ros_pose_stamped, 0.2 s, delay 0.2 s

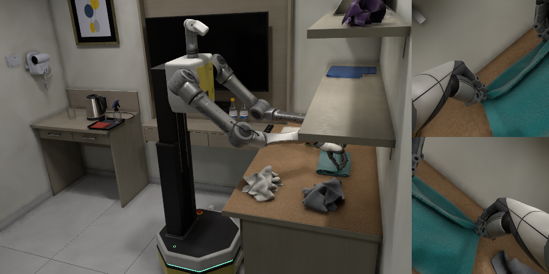R 825 -39 48, 20 2 -98, 97 12 20, 0, tips 19 52 133, 25 68 135, 6 64 135, -11 63 131. L 826 192 52, 20 -3 -98, -97 12 -20, 0, tips 17 -42 135, 26 -55 136, 6 -55 136, -11 -53 132. Base. Camera 884 -1787 887, -37 85 -36, 92 38 -7
right_pose: {position: {x: 0.8247, y: -0.0395, z: 0.0475}, orientation: {x: 0.661, y: 0.744, z: 0.074, w: 0.068}}
right_gripper: {position: 0.0000}
right_thumb: {thumb_x: 0.0189, thumb_y: 0.0522, thumb_z: 0.1328}
right_index: {index_x: 0.0248, index_y: 0.0678, index_z: 0.1346}
right_middle: {middle_x: 0.0057, middle_y: 0.0643, middle_z: 0.1347}
right_ring: {ring_x: -0.0111, ring_y: 0.0632, ring_z: 0.1312}
left_pose: {position: {x: 0.8264, y: 0.1915, z: 0.0516}, orientation: {x: -0.658, y: 0.746, z: -0.077, w: 0.068}}
left_gripper: {position: 0.0000}
left_thumb: {thumb_x: 0.0171, thumb_y: -0.0422, thumb_z: 0.1352}
left_index: {index_x: 0.0256, index_y: -0.0547, index_z: 0.1358}
left_middle: {middle_x: 0.0059, middle_y: -0.0553, middle_z: 0.1360}
left_ring: {ring_x: -0.0111, ring_y: -0.0529, ring_z: 0.1315}
base: {forward: 0.0000, left: 0.0000, turn_left: 0.000}

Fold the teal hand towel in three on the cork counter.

right_pose: {position: {x: 0.8316, y: -0.0394, z: 0.0475}, orientation: {x: 0.660, y: 0.743, z: 0.080, w: 0.072}}
right_gripper: {position: 0.0310}
right_thumb: {thumb_x: 0.0146, thumb_y: 0.0258, thumb_z: 0.1337}
right_index: {index_x: 0.0250, index_y: 0.0733, index_z: 0.1355}
right_middle: {middle_x: 0.0061, middle_y: 0.0736, middle_z: 0.1352}
right_ring: {ring_x: -0.0111, ring_y: 0.0732, ring_z: 0.1312}
left_pose: {position: {x: 0.8326, y: 0.1909, z: 0.0458}, orientation: {x: -0.658, y: 0.745, z: -0.082, w: 0.070}}
left_gripper: {position: 0.0311}
left_thumb: {thumb_x: 0.0141, thumb_y: -0.0264, thumb_z: 0.1342}
left_index: {index_x: 0.0243, index_y: -0.0749, index_z: 0.1354}
left_middle: {middle_x: 0.0064, middle_y: -0.0737, middle_z: 0.1351}
left_ring: {ring_x: -0.0111, ring_y: -0.0727, ring_z: 0.1314}
